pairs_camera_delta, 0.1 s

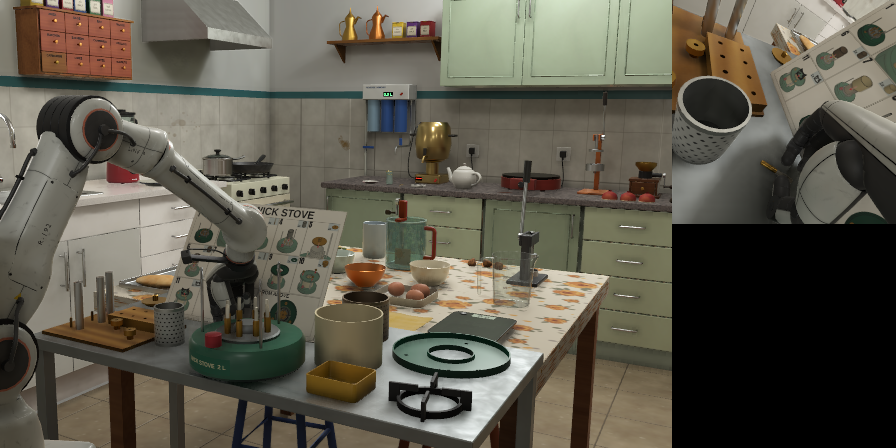R -248 241 1561, 0 99 16, -34 -15 93, 6, tips 24 47 155, 26 86 157, 9 62 105, -14 57 94, -30 56 85. Base. Camera 483, 1 -99 -15

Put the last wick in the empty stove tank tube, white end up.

position x=+0 y=+6 z=+1 grip=-1 thumb thumb_x=+0 thumb_y=-1 thumb_z=-1 index index_x=+0 index_y=+0 index_z=+0 middle middle_x=+0 middle_y=+0 middle_z=+0 ring ring_x=+0 ring_y=+0 ring_z=+0 little little_x=+1 little_y=-1 little_z=+0
